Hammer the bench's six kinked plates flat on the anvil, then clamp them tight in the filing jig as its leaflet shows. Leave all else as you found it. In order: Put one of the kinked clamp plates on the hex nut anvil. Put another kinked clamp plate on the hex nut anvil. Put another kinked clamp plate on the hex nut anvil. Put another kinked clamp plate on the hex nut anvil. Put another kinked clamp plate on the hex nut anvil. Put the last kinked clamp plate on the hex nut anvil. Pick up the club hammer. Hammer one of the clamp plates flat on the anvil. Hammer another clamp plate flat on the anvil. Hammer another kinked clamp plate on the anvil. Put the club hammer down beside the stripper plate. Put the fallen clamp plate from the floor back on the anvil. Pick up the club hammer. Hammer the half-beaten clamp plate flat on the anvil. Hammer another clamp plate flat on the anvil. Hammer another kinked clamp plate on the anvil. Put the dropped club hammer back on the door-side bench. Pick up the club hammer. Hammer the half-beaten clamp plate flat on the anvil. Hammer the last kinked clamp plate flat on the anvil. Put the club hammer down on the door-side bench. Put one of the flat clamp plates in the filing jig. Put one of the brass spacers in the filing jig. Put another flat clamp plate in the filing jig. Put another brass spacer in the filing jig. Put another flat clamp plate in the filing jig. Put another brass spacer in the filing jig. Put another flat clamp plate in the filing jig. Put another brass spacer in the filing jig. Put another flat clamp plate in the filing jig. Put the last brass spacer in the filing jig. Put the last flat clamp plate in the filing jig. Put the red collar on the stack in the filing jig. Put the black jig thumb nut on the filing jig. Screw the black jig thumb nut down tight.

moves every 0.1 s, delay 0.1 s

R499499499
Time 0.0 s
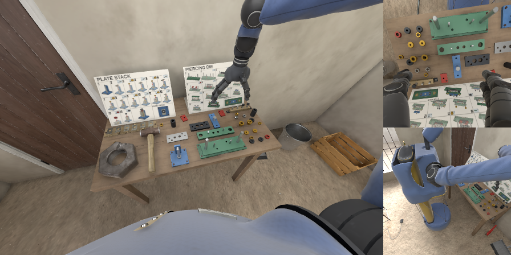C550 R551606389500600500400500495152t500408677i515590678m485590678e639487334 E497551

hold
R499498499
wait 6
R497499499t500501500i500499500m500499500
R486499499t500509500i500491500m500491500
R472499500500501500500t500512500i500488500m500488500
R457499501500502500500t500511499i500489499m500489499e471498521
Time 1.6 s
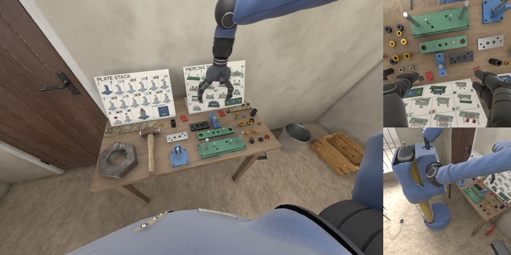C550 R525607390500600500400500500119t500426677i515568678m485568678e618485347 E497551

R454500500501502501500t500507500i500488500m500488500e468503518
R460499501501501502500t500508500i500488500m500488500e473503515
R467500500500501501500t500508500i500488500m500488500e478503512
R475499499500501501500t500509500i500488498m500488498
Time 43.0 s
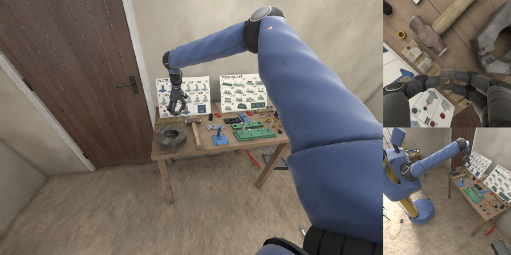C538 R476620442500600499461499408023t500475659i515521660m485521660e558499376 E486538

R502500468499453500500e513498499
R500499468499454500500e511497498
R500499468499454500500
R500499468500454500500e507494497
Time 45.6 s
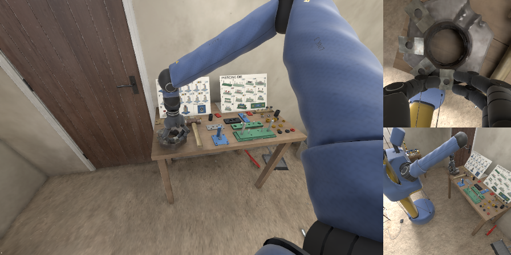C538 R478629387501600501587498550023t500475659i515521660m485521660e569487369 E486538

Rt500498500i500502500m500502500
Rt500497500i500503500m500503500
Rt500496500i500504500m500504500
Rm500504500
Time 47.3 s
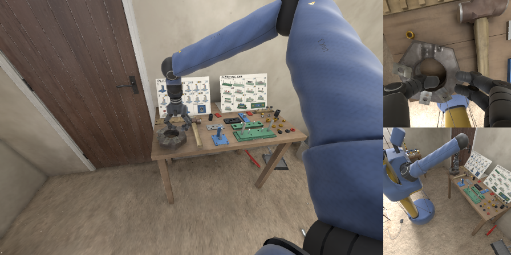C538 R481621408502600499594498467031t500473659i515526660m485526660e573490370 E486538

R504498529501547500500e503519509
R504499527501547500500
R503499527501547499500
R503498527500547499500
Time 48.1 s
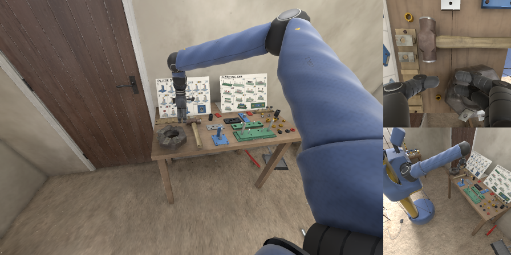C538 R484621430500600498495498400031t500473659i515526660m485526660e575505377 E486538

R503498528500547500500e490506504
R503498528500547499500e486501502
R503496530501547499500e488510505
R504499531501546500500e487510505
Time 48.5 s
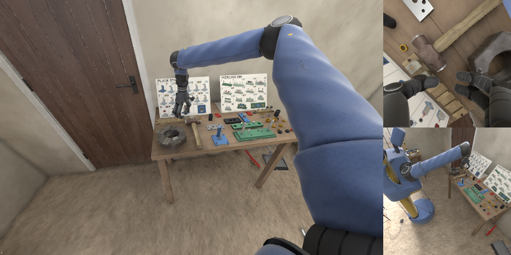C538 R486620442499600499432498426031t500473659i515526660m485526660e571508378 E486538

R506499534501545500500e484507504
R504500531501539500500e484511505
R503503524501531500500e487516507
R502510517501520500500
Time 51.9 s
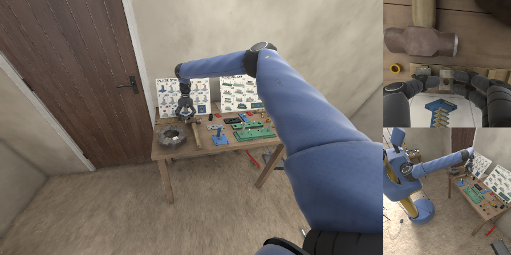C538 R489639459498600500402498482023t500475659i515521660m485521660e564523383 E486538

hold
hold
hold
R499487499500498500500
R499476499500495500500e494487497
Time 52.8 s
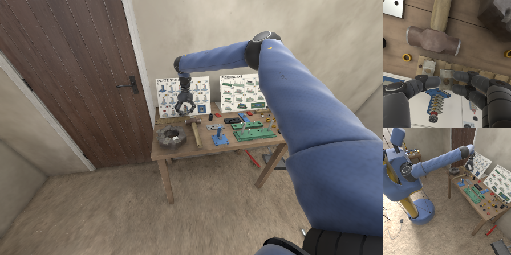C538 R489626459498600499412498453023t500475658i515521660m485521660e562511380 E486538

R498483486500455499500
R498488481500454500500
R499493476500454500500e507487494
R500496474500455500500e509492496
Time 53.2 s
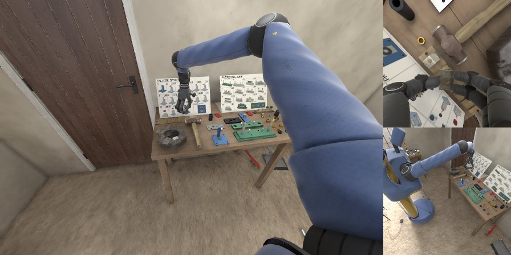C538 R488621452499600498460498409023t500475658i515521660m485521660e563501376 E486538

R499498474500455500500e508494497
R498499475500454500500e508497498
R498499476500454500500e506496498
R499499476499454500500e509501499
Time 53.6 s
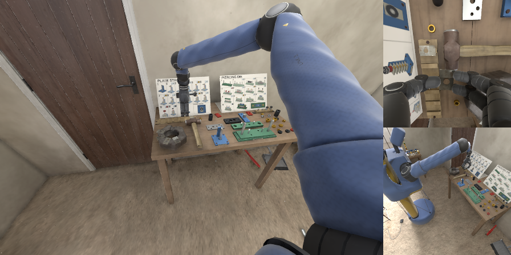C538 R488620442501600499525499403023t500475658i515521660m485521660e568498375 E486538

R498499475499455500500e507499499
R499500475500455500500e506495497
R498498476500454500500e508498498
R498498476500454500500e507499498
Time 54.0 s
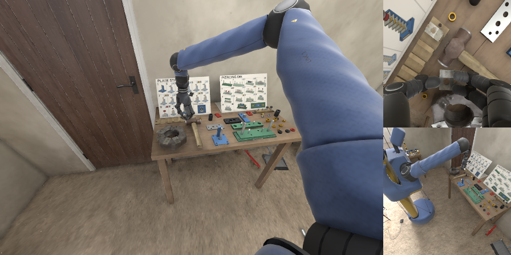C538 R488621432502600499579498439023t500475658i515521660m485521660e571496373 E486538

R499499475500454500500e505493496
R499499475500455500500e508499499
R498499474500454500500e509501499
R498500474499454500500
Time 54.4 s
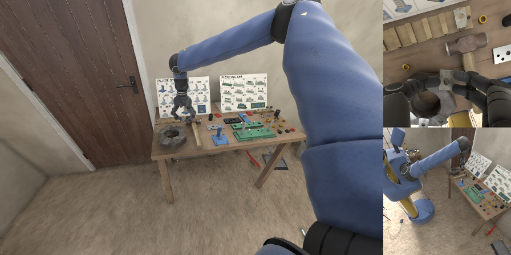C538 R487621421502600501600498510023t500475658i515521660m485521660e575494372 E486538

R498499472499454500500
R498498470500454500500e509499498
R499499468500455500500e511503500
R500500469500458500500e508497497
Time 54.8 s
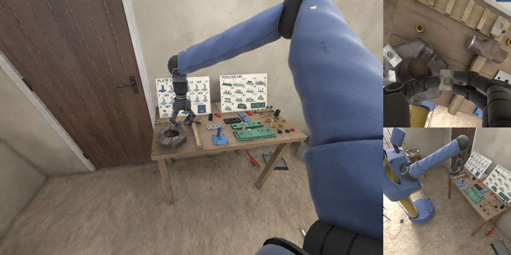C538 R487621410501600502572498569023t500475658i515521660m485521660e579491370 E486538

R498501471499464500500
R498503475499471500500
R499508482499482500500
R499513488500491500500
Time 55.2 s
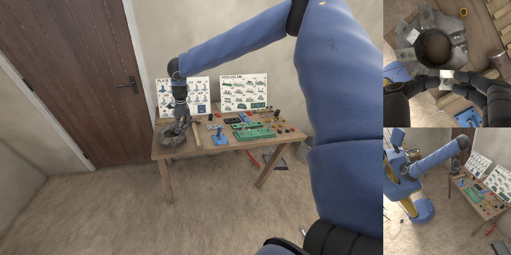C538 R486622400501600502539498592023t500475658i515521660m485521660e579488369 E486538

R499515494
R499513497
R500507498
R500502498
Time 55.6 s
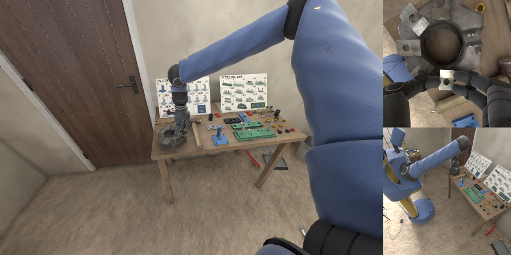C538 R486629398501600502534498594023t500475658i515521660m485521660e579491370 E486538

hold
R499499499
Rt500503499
Rt500501500i500499500m500499500
Rt500499500i500501500m500501500
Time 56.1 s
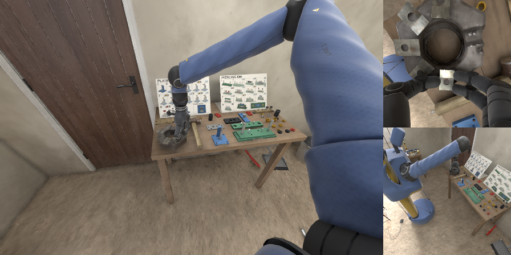C538 R486629398501600502535498594023t500475659i515521660m485521660e579492370 E486538

Rt500498500i500503500m500503500
Rt500496500i500504500m500504500
Rt500497500
Ri500502500m500503500
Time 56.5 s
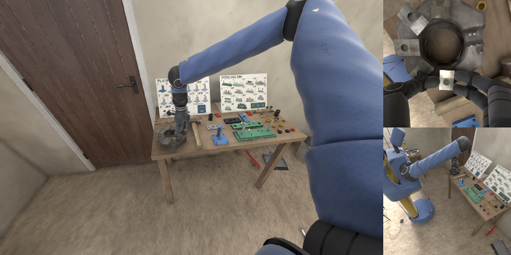C538 R486629398501600502535498594031t500472659i515525660m485525660e579492370 E486538

hold
Ri500501500
Rt500501500
R500496499
R500485501
R500474504500502500500
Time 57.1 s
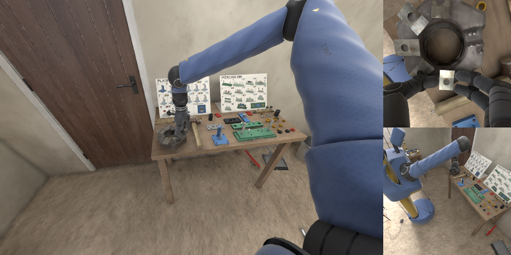C538 R486628398501600501535498594031t500472659i515526660m485526660e579491370 E486538

R502477511500514500500
R504488518500527500500e502504502
R505497525500538500500e500511506
R505498528500544500500e501514507
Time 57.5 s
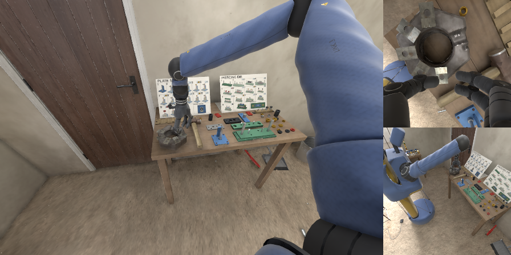C538 R488621404501600501558498582031t500473659i515526660m485526660e581490369 E486538

R505499526500547500500
R505498523500547499500
R505499522500547499500
R504498522501547500500
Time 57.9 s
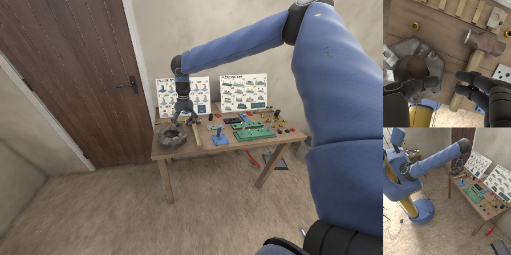C538 R490621415502600500596499527031t500473659i515526660m485526660e581497372 E486538

R504499520501547500500e500516507
R504498520500548499500e498514506
R503498519500547499500e498516507
R504499519500547500500e499514506
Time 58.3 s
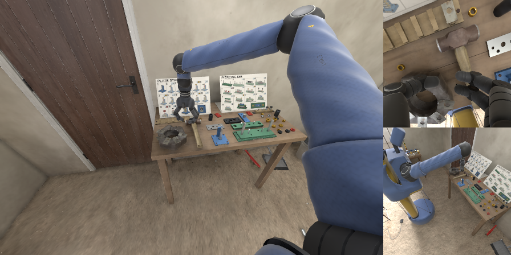C538 R492621424501600498592498460031t500473659i515526660m485526660e582503375 E486538

R504499519501547500500e495503502
R504499519501547499500e494503502
R503497519501547499500e496511505
R504498518500547500500e496509505
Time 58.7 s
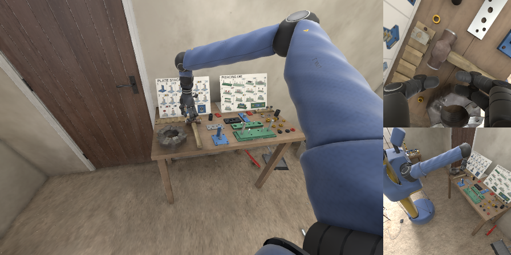C538 R494621433501600498545498411031t500473659i515526660m485526660e581505376 E486538

R504499519500547500500e494505503
R504498520500547500500e494508504
R504498520500547500500e493510505
R505498521500547500500e492504503
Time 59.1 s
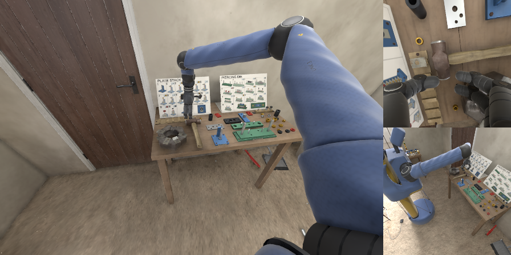C538 R496621441499600498478498402031t500473659i515526660m485526660e579507377 E486538

R504498522501547500500e492507504
R505498523501547499500e493512505
R506499524500546499500e489508504
R505500524500542500500e486508505
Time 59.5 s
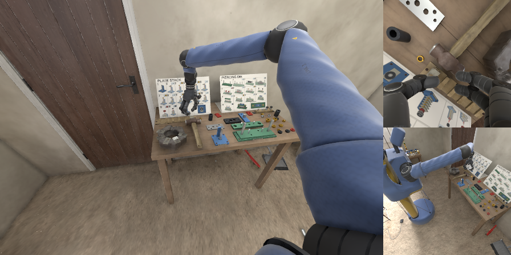C538 R498621451499600499421498438031t500473659i515526660m485526660e576509378 E486538

R503501520500535500500e490512505
R503506515501526500500
R502513511501515500500
R502520508
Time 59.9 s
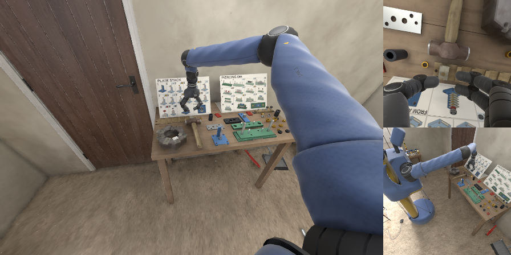C538 R500623460498600499402498480031t500473659i515526660m485526660e573514380 E486538

R500522504
R500518501501500500500
R499509499
R500502498
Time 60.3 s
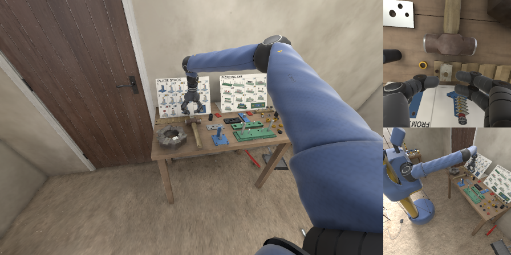C538 R500632461498600499402498483031t500473659i515526660m485526660e572519381 E486538

hold
hold
R499498499
hold
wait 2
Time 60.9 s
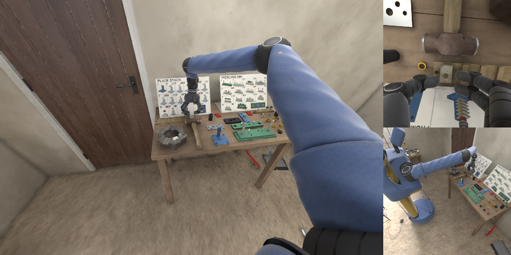C538 R500632461498600500402498482031t500473659i515526660m485526660e573519381 E486538

R500507498
R501516498500501499500
R501518498
R500512499
R500506499
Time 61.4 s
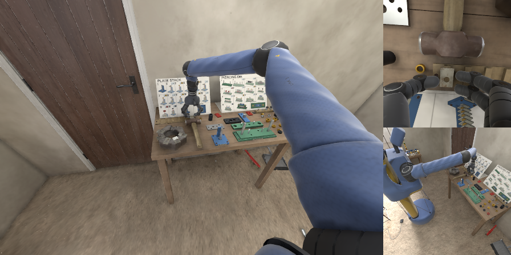C538 R501639461499600500401499483031t500473659i515526660m485526660e572523382 E486538

Re496502501
R499498498
hold
Rt500504500i500496500m500495500
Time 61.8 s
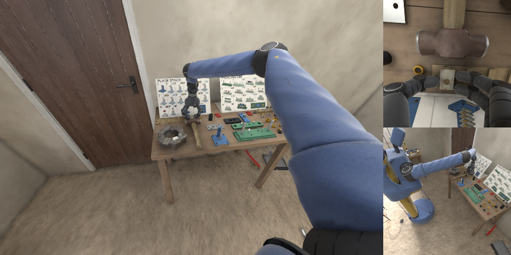C538 R501639461499600500401499483031t500473659i515526660m485526660e572523382 E486538

Rt500505500i500495500
Ri500495500m500495500
Rt500503500i500495500m500494500
Rt500499499i500499499m500499499
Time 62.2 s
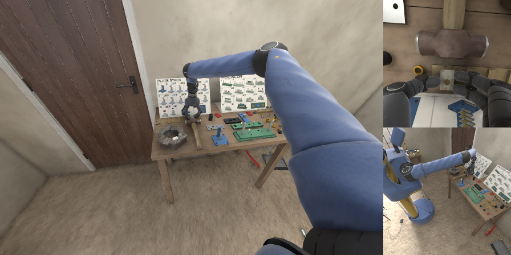C538 R501639461499600500401499483023t500476659i515522661m485522661e572523382 E486538

Rt500501498i500498498m500498498
Rt500502498m500498498
Rt500504498i500498499m500497499
hold
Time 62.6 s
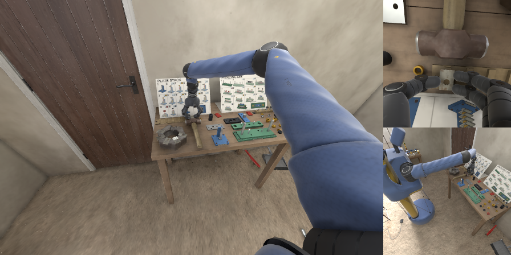C538 R501639461499600500401499483023t500475658i515521660m485521660e572523382 E486538

hold
Rt500503499
hold
hold
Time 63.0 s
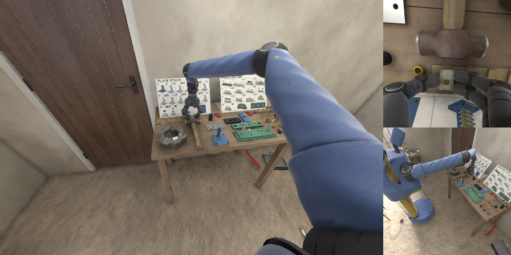C538 R501639461499600500401499483023t500476659i515522660m485521660e572523382 E486538

R500485499500502500500
R499470498500505500500
R497456493500514500500e500481495
R493453484500525500500e500474493
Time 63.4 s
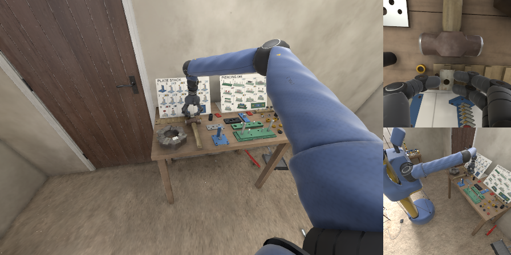C538 R501632461498600500401498489023t500475659i515521660m485521660e574517380 E486538

R487465468500532500500e508479493
R482484454499535500500e514494496
R480497447499536500500e516506499
R480500447499535500500e513508500
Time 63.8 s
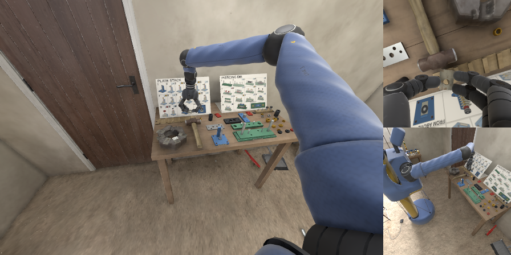C538 R495620447499600501406498535023t500476659i515521660m485521660e580512378 E486538

R479501447499533500500e506497498
R480501447499531500500e502493497
R480500450499527500500e498487496
R482502454498522501500e497490497
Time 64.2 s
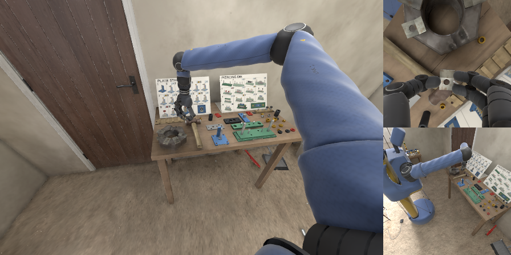C538 R487621425499600502432498574023t500475659i515521660m485521660e582508376 E486538

R487507466499515501500e497499500
R492515478499508500500
R496518489
R497515495
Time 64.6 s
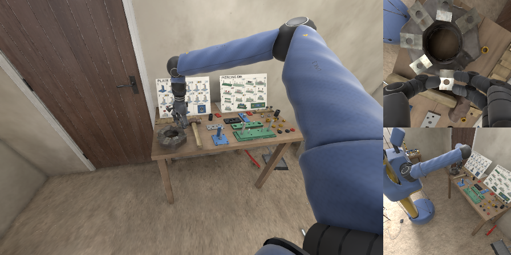C538 R483625413500600502448498585023t500475659i515521660m485521660e581509377 E486538

R499509498
hold
hold
Ri500498500m500498499
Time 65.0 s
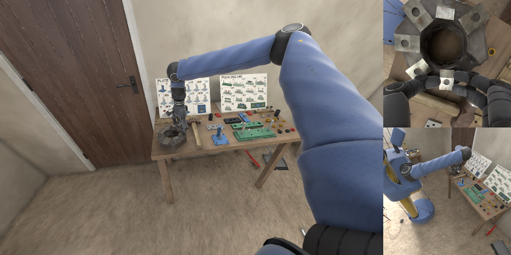C538 R482629413499600501447498585023t500475659i515521660m485521660e581510378 E486538

Rt500501500i500499500m500499500
Rt500499500i500501500m500501500
Rt500498500i500502500m500502500
Rt500496500i500504500m500504500
